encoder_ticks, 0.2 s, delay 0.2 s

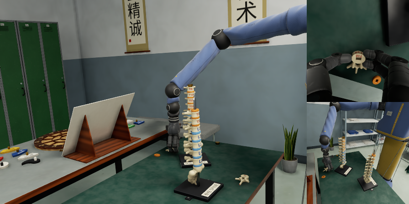R joints 86 28 -127 78 -50 3 47, 831 -251 10, 1 1 -100, -9 100 1, 27, tips 0 -27 158, 15 23 160, -15 23 160. Torso joints 794. Base. Camera 304 1236 596, 39 -90 -18, -92 -38 -7
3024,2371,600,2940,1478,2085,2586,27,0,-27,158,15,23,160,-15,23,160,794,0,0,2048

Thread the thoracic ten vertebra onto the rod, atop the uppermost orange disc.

3028,2374,602,2945,1474,2084,2587,12,0,-22,156,15,18,158,-15,19,158,794,0,0,2048
